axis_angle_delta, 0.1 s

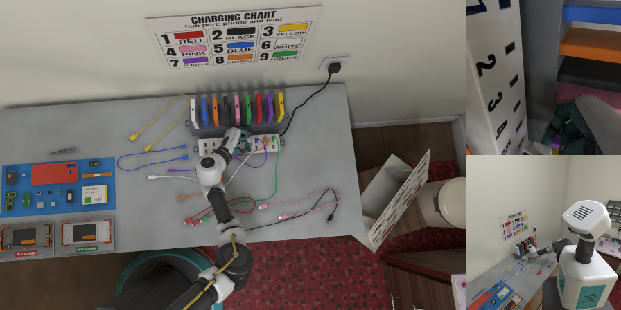R 194 -769 880, -50 -64 -58, 79 -61 -1, 5, tips 19 32 107, 18 59 107, 6 45 62, -10 43 56, -22 42 51. Base. Camera 48 -548 2091, 12 -11 -99, -72 -70 -1

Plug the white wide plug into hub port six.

position: -0.1 0.0 -0.2; rotation: -0.28 -0.96 -0.04 0.1; gripper: 0.0; thumb: 0.0 0.6 -0.3; index: 0.1 -0.6 -0.4; middle: 0.0 -0.1 0.1; ring: 0.0 0.0 0.0; little: 0.0 0.0 0.0
